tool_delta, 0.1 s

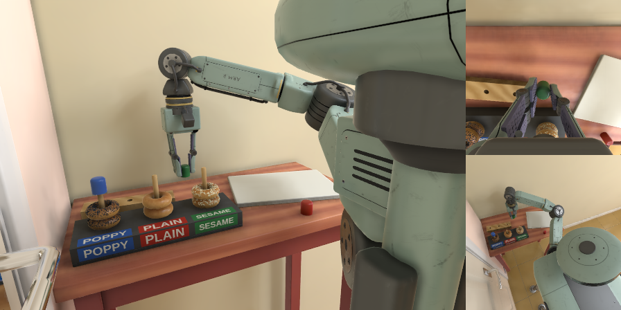R -129 227 715, 0 100 0, 92 0 38, 23. Base. Camera 307, -1 27 96, 100 4 0

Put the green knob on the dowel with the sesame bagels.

R457503469500499500488
